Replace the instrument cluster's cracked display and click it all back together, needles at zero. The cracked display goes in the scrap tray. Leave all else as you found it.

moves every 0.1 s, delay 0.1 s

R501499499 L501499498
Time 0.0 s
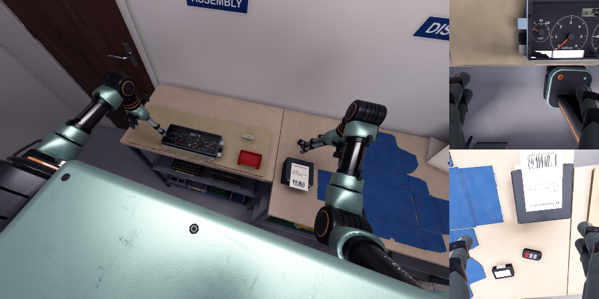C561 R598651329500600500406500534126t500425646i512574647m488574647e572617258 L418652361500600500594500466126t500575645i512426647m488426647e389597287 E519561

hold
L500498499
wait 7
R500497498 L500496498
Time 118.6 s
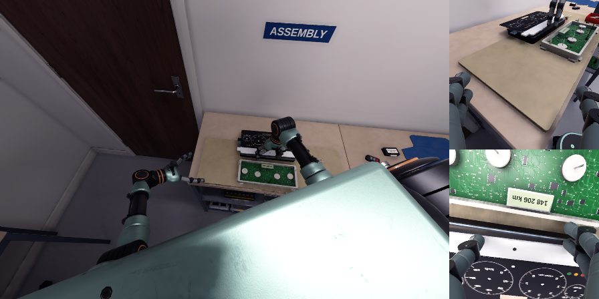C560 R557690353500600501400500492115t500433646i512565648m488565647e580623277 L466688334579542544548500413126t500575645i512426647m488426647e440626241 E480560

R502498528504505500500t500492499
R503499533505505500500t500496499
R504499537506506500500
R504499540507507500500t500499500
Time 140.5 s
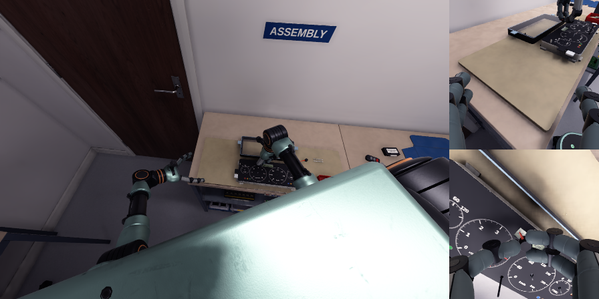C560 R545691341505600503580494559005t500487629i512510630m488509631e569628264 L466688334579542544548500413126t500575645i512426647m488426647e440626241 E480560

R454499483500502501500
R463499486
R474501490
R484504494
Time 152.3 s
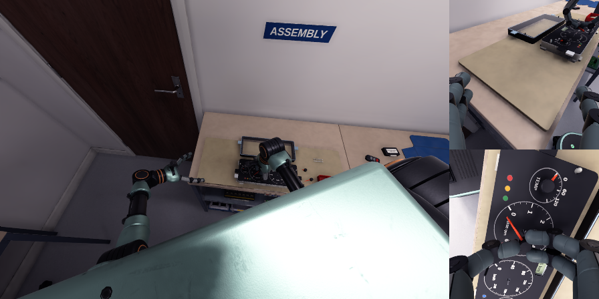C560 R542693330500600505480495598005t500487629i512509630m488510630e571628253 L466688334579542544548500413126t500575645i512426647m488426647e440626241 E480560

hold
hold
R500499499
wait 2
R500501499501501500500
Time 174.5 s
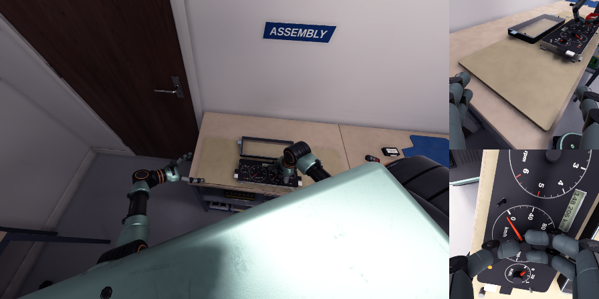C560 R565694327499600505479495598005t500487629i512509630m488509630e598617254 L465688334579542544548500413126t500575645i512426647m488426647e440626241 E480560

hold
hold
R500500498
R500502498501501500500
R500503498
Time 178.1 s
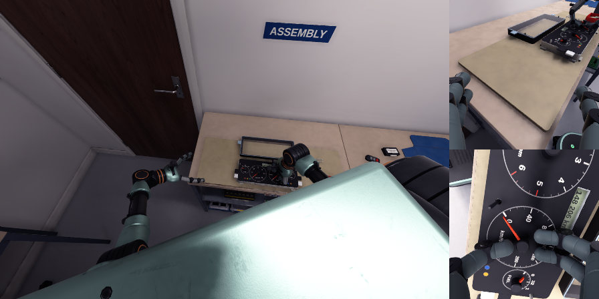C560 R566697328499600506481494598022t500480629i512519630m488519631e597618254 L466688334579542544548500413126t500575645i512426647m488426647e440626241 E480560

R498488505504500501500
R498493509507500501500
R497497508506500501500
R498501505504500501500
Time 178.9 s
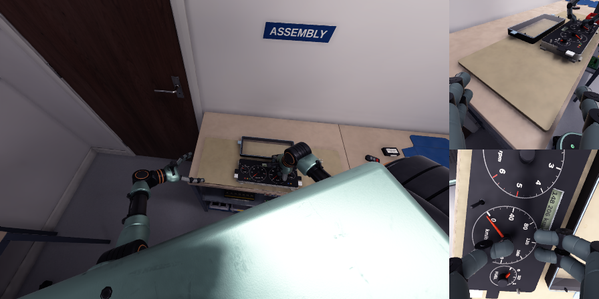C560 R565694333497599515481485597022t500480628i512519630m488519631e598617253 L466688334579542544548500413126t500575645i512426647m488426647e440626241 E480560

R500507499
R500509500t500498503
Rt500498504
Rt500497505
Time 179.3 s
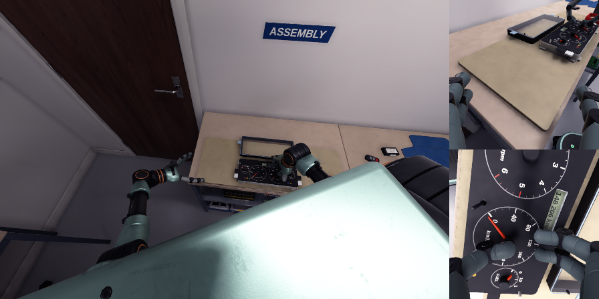C560 R565696333497599515481485597020t500482626i512519630m488519631e597618255 L466688335579542544548500413126t500575645i512426647m488426647e440626242 E480560

Rt500496506
Rt500496507
R499505501t500490508i500505500m500505500
R499497501t500479508i500513501m500513500
R499489500t500470513i500521512m500521511
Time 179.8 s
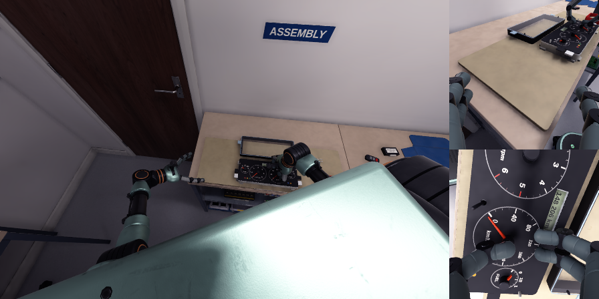C560 R565695333497599515481485597024t500480628i512521630m488521631e598617255 L466688335579542544548500413126t500575645i512426647m488426647e440626242 E480560

R500484498t500459515i500522515m500522515
R500482499500501500500t500456509i500523512m500523512
R498484509500503500500t500472504i500525506m500525506
R496489520498506500500t500484501i500524503m500524503
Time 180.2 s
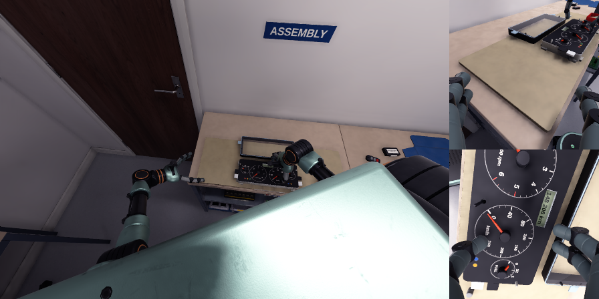C560 R564688333497599514482485597099t500433644i512549646m488549646e601615256 L465688334579542544548500413126t500575645i512426647m488426647e440626241 E480560

R493494533496509500500t500495501
R492498544494511500500t500499501i500512499m500512499
R492499548494512500500
R492499548494513499500t500501501
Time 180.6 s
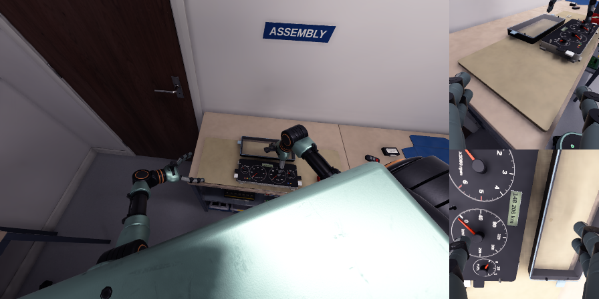C560 R562687349498600508496492600126t500424645i512572647m488572647e588621273 L465688334579542544549500413126t500575645i512426647m488426647e440626241 E480560

R493499541495511499500
R493500533496509499500
R496504520498506499500
R498509508
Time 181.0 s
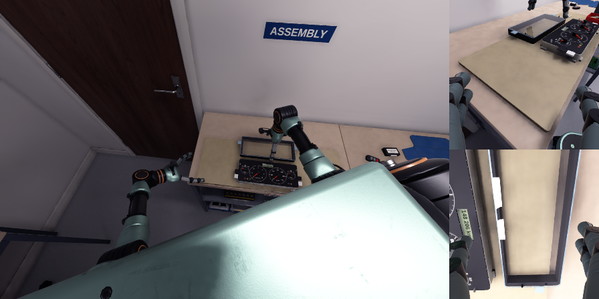C560 R559687366500600500512500599126t500425646i512574647m488574646e576620289 L466688334579542544549500413126t500575645i512426647m488426647e440626240 E480560

R500511502500501500500
R500508499
R500505499
hold
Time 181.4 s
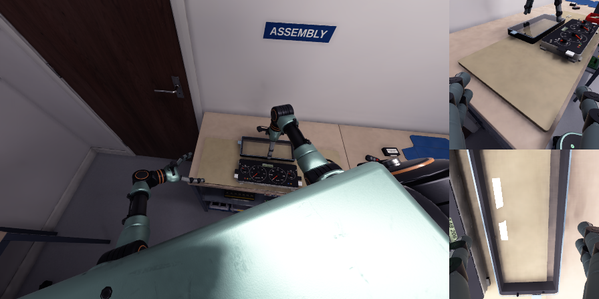C560 R559692368500600499514501599126t500425646i512574647m488574646e574620291 L466688334579542544548500413126t500575645i512426647m488426647e440627240 E480560

R499499499
hold
R500499498
R500503498
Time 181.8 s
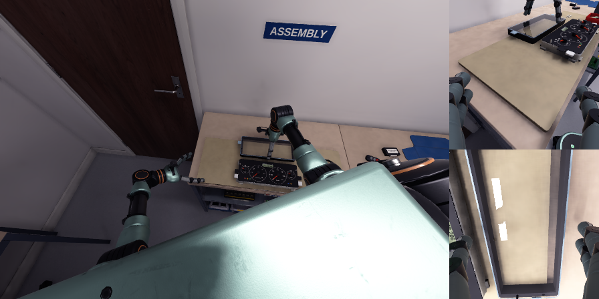C560 R559692368500600500514500599126t500425646i512574647m488574646e574620290 L466688334579542544548500413126t500575645i512426647m488426647e440626240 E480560

R500507499501499500500
R500512499
R500515499
R500513499
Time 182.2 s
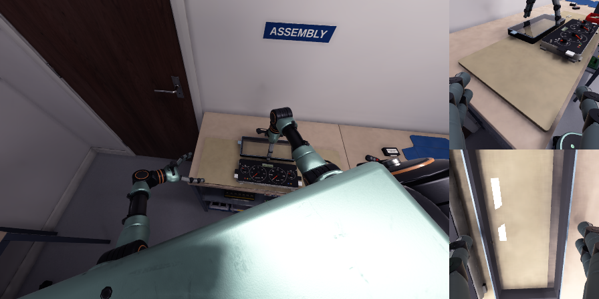C560 R559696368500600500513500599126t500425646i512574647m488574646e573621291 L466688334579542544548500413126t500575645i512426647m488426647e440626240 E480560

R500509499500500500500
R500505499
hold
hold
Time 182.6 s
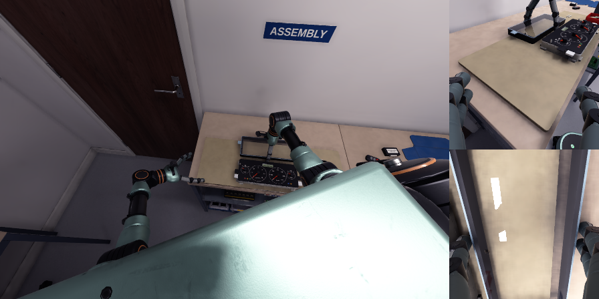C560 R559701368500600500513500599126t500425646i512574647m488574646e571620292 L466688334579542544548500413126t500575645i512426647m488426647e440626240 E480560

hold
Rt500509500i500491500m500491500
Rt500512500i500488500m500488500
Rt500511500i500489500m500489500
Rt500505501i500498501m500498501
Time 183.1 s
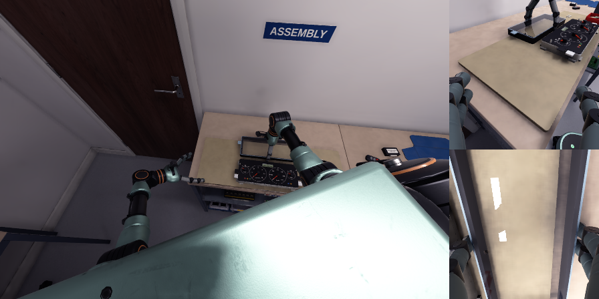C560 R559701367500600500513500599116t500432645i512565646m488565646e571620291 L466688334579542544548500413126t500575645i512426647m488426647e440626240 E480560

Rt500517505i500489504m500489504
Rt500531505i500477505m500477505
Rt500535504i500473504m500473504
Rt500536501i500470502m500470502
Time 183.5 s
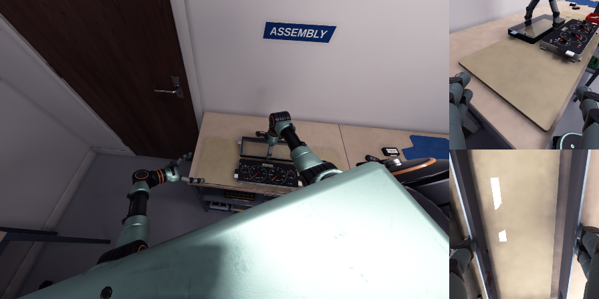C560 R559700368500600500513500599114t500434647i512565648m488565648e571620292 L466688334579542544548500413126t500575645i512426647m488426647e440627241 E480560

Rt500536501
Ri500471502m500471502
hold
R499496499
R499491499
R500483499
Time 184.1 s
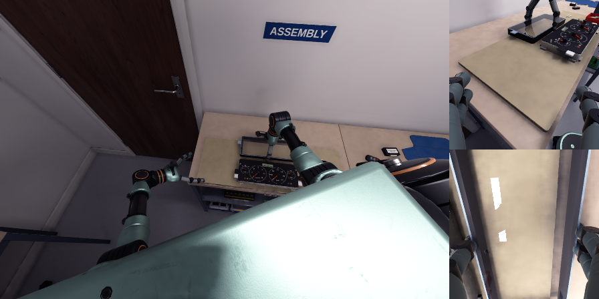C560 R559699367500600500513500599114t500435646i512565647m488565647e572621291 L466688334579542544548500413126t500575645i512426647m488426647e440626240 E480560

R500475499
R500471496
R499471492
R498476484
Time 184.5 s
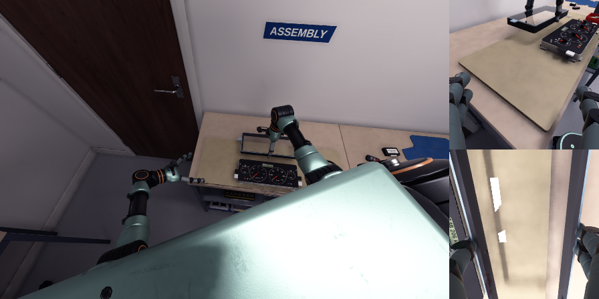C560 R559688366500600500513500599114t500435646i512565647m488565647e576621288 L466688334579542544548500413126t500575645i512426647m488426647e440626240 E480560

R497482473
R495489462
R494495454
R494498452
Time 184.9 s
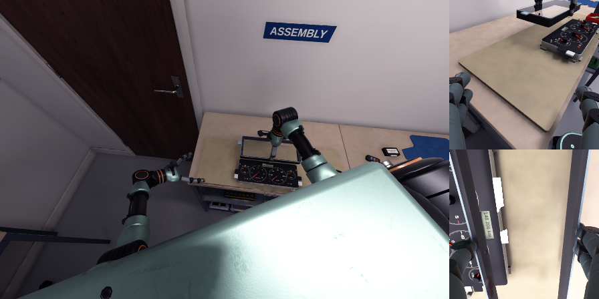C560 R557683351500600500513500599114t500435646i512565647m488565647e583623276 L466688334579542544548500413126t500575645i512426647m488426647e440626240 E480560

R494499452
R494499457
R495499466
R496501477
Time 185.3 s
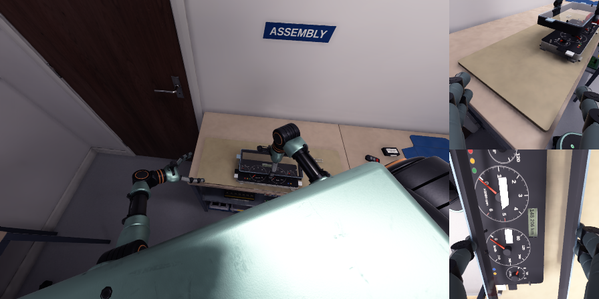C560 R555683334500600500513500599114t500435646i512565647m488565647e587623261 L466688334579542544548500413126t500575645i512426647m488426647e440626241 E480560

R498507488
R499511496
R500511499
R500507499
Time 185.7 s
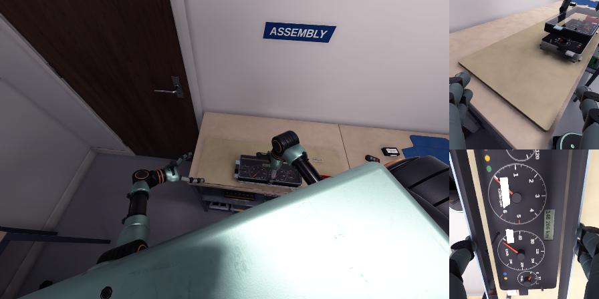C560 R554688331500600500513500599114t500435646i512565647m488565647e586624258 L466688334579542544548500413126t500575645i512426647m488426647e440626241 E480560

hold
hold
hold
R500500499500501500500
R500502499
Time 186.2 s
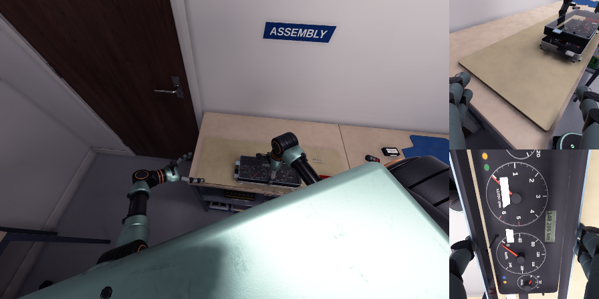C560 R554689331500600500513500599114t500435646i512565647m488565647e585624258 L466688334579542544548500413126t500575645i512426647m488426647e440626241 E480560

R499504499
R499503499
R500503499
R500503499
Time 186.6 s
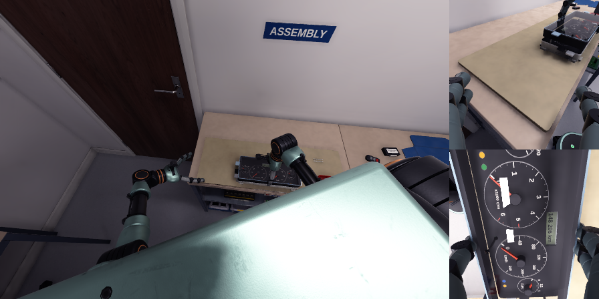C560 R554691331500600500513500599114t500435646i512565647m488565647e584624258 L466688334579542544548500413126t500575645i512426647m488426647e440626241 E480560

R500503499
R499503499
R499502499
R500500499
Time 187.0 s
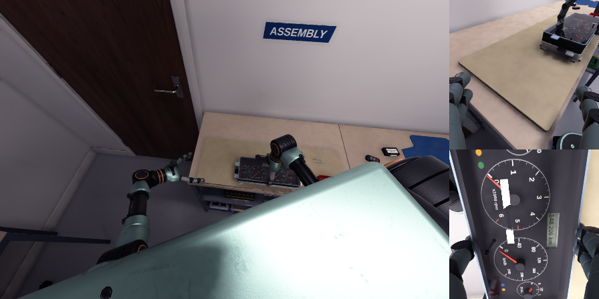C560 R554693331500600500513500599114t500435646i512565647m488565647e584624258 L466688334579542544548500413126t500575645i512426647m488426647e440626241 E480560

hold
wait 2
R500502499
R500506499
R500508498
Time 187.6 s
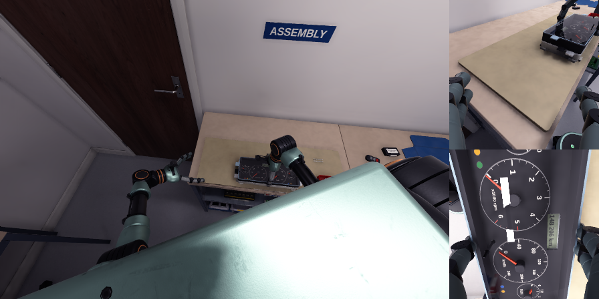C560 R554693331500600500513500599114t500434646i512565647m488565647e583625258 L466688334579542544548500413126t500575645i512426647m488426647e440626241 E480560

R500510498
R500510499
hold
R500509498
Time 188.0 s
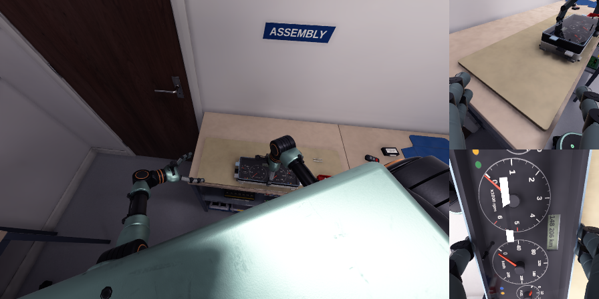C560 R554694332500600501513499599114t500434646i512565647m488565647e583625259 L466688335579542544548500413126t500575645i512426647m488426647e440626242 E480560

hold
Rt500527503i500479503m500479503
R500505498t500509502i500493502m500493502
R500500498t500499500i500501500m500501500
R500498499t500498500i500502500m500502500
R500496499t500497500i500502500m500502500
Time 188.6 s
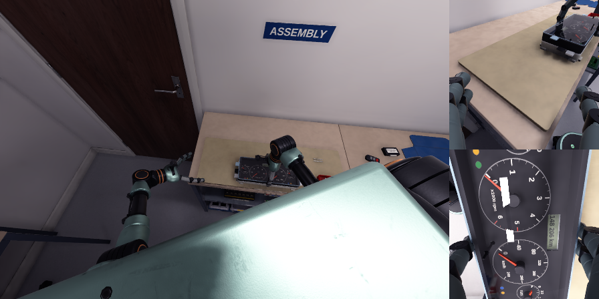C560 R554694331500600500513500599119t500432646i512567647m488567647e583625258 L465688334579542544548500413126t500575645i512426647m488426647e440626241 E480560

R499492498t500498500i500503500m500503500
R499490498t500498500i500501500m500501500
R500493499
Ri500501500m500501500
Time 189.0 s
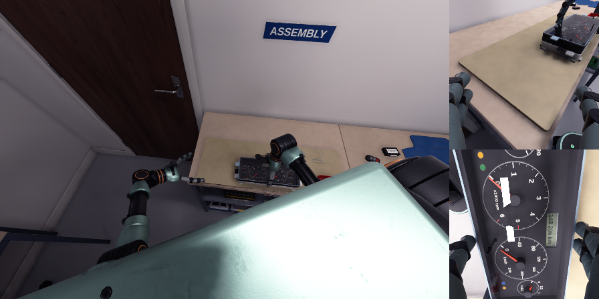C560 R554691331500600500513500599124t500429645i512569647m488569647e584624258 L466688334579542544548500413126t500575645i512426647m488426647e440626241 E480560

R500499499i500501500m500501500
hold
Rt500505500i500495500m500495500
Rt500506500
Ri500495500m500495500
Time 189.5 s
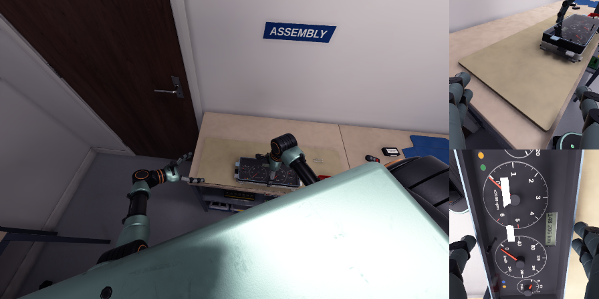C560 R554691331500600500513500599118t500433645i512567646m488567646e584624258 L466688334579542544548500413126t500575645i512426647m488426647e440626241 E480560

Rt500500501i500499500m500499500
Rt500502501i500496501m500497501
Rt500507502i500494502m500494502
Rt500509502i500492502m500492502
hold
R500498499t500509502i500491502m500491502
R500497499
hold
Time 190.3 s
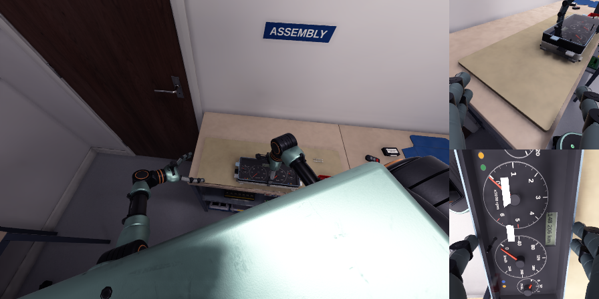C560 R554690331500600500513500599116t500433646i512566647m488566647e585624258 L466688334579542544548500413126t500575645i512426647m488426647e440626241 E480560

hold
R500497498
R500496498
hold
hold
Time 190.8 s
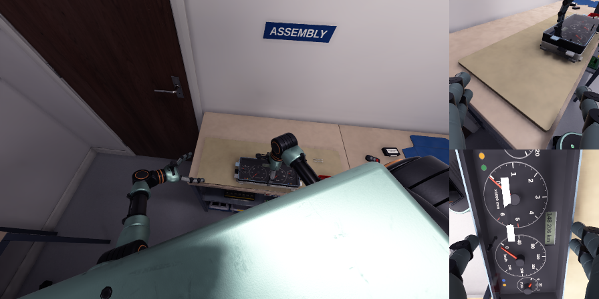C560 R554690331500600500513500599115t500434646i512566647m488566647e585624258 L466688334579542544548500413126t500575645i512426647m488426647e440626240 E480560

Rt500507501i500493501m500493501
Rt500503501i500495501m500495501
R499499499i500496501m500496501
R499498499t500501500i500499500m500499500
R500496499t500499500i500501500m500501500
R501493499t500498500i500503500m500503500
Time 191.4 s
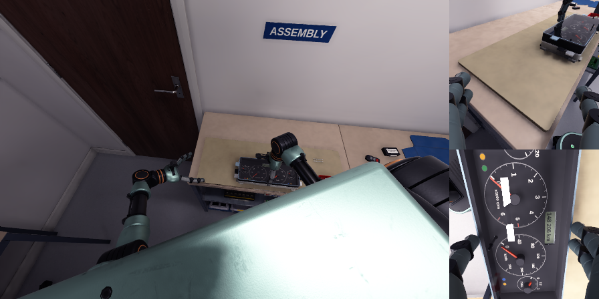C560 R554689331500600500514500599114t500434646i512565647m488565647e585624258 L466688334579542544548500413126t500575645i512426647m488426647e440626241 E480560

R501490499t500497500
R502490499t500497500i500503500m500503500
R503492498t500498499
R503495498
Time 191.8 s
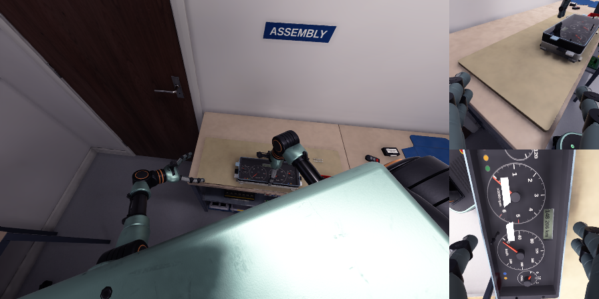C560 R555686331500600500513500599121t500431646i512569647m488569647e588623259 L466688334579542544548500413126t500575645i512426647m488426647e440626241 E480560

R501498499
Rt500499500
hold
R501499498t500505500i500496500m500496500
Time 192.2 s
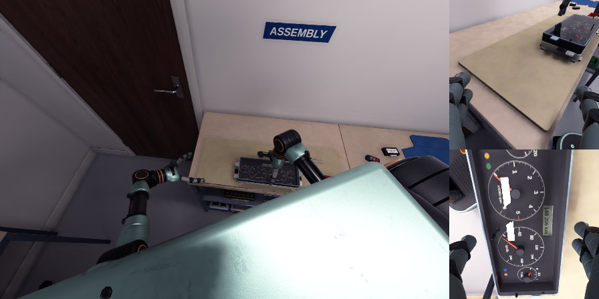C560 R555685331500600500513500599123t500430645i512570647m488570647e588622259 L466688334579542544548500413126t500575645i512426647m488426647e440626241 E480560

R506498496t500512500i500488500m500488500
R513497494t500511500i500488500m500488500
R524498490t500508500i500489500m500489500
R534499486t500505500i500489500m500489500
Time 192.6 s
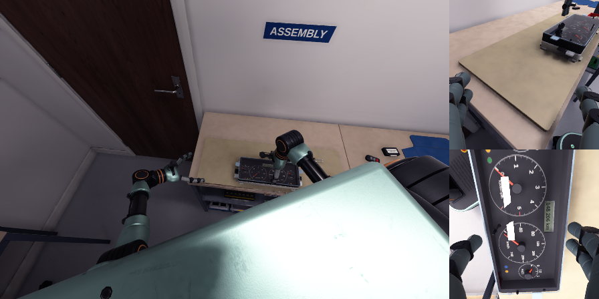C560 R558685330500600500513500599103t500439646i512560647m488560647e592621258 L466688334579542544548500413126t500575645i512426647m488426647e440626241 E480560

R542499483t500505500i500488500m500488500
R547499481t500505500i500488498m500488498
R548499480t500507499i500488492m500488492
R548500480t500508500i500488487m500488487
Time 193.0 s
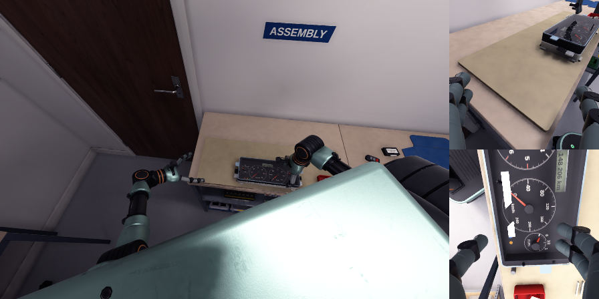C560 R578685322500600500513500599080t500447646i512544646m488544646e620596259 L465688334579542544548500413126t500575645i512426647m488426647e439626241 E480560

R546502481t500509497i500488486m500488486
R541505483t500509494i500489491m500489491
R533509486t500509490i500490496m500490496
R525513490t500512487i500494499m500490499
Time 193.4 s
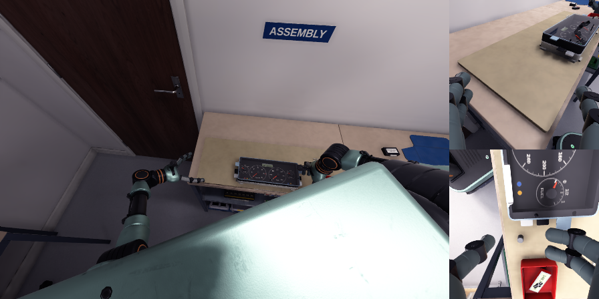C560 R595686315500600500513500599056t500457643i512530632m488530632e630575267 L465688334579542544548500413126t500575645i512426647m488426647e439626241 E480560

R515516493t500511490i500495500m500495500
R506517496t500509494i500495500m500495500
R501515498t500506498i500495500
R499514499t500505500
